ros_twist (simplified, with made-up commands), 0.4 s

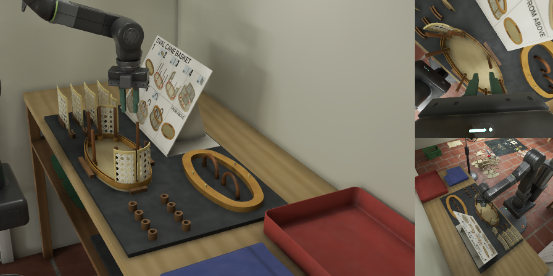R 492 -100 183, 0 -1 -100, 83 -56 0, 24. Base. Camera -58 -1510 824, 45 78 -44, 87 -49 4

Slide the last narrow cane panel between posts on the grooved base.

twist: {linear: {x: 0.034, y: 0.270, z: -0.011}, angular: {x: 0.01, y: -0.01, z: 0.80}}
gripper: {position: 0.024}
cmd_vel: {linear: {x: 0.000, y: 0.000}, angular: {z: 0.000}}
